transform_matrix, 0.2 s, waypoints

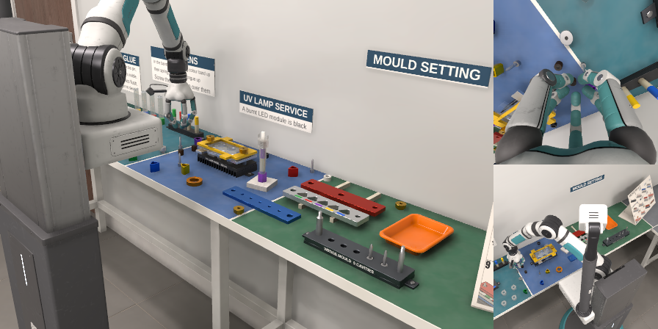R 541 345 103, 0 -1 -100, 100 0 0, 23, tips 0 -19 147, 18 -6 147, 11 16 147, -11 15 146, -19 -6 147. Base. Camera -470 -1050 633, 64 67 -37, 72 -69 1
matrix: -0.004 1.000 -0.003 0.541 1.000 0.004 -0.011 0.345 -0.011 -0.003 -1.000 0.103; gripper: 0.023; thumb: 0.000 -0.019 0.147; index: 0.018 -0.006 0.147; middle: 0.011 0.016 0.147; ring: -0.011 0.015 0.146; little: -0.019 -0.006 0.147
base: 0.000 0.000 0.000

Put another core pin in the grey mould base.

matrix: -0.004 1.000 0.001 0.547 1.000 0.004 -0.004 0.360 -0.004 0.001 -1.000 0.080; gripper: 0.022; index: 0.019 -0.006 0.146; middle: 0.012 0.016 0.147; little: -0.019 -0.006 0.146
